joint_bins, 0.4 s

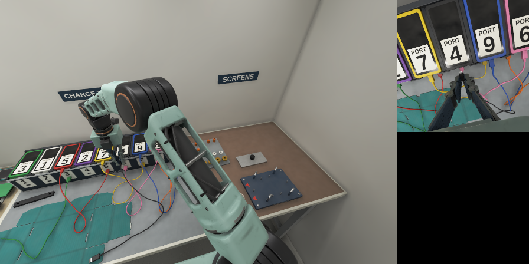R joints -28 49 11 70 -9 62 39, 539 348 125, 0 0 -100, 1 -100 0, 11. Torso joints 373. Base. Camera 2 114 698, 73 -19 -65, -25 -97 0

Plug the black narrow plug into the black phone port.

129 136 128 114 128 134 125 1 128 128 128 128
